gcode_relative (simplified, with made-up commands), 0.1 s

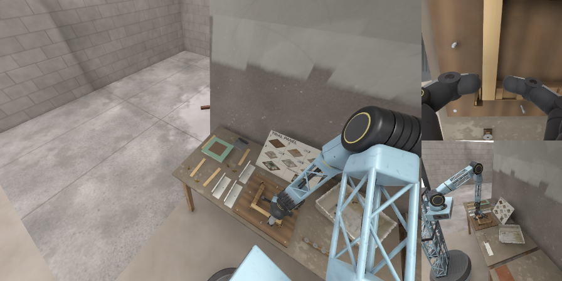R 485 235 77, 5 4 -100, 98 19 6, 27, tips 0 -26 158, 30 122 159, 0 24 161, -30 121 160. Base. Head 46 48. Camera -4 260 1085, 47 48 -74, 71 -70 0

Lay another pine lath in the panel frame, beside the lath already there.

G91 G1 X0.1 Y-0.3 Z12.7 A0.0 B0.0 C0.0 S27.7
M100 (index) 0.0 1.0 -1.1
M100 (ring) 0.0 1.8 -0.7
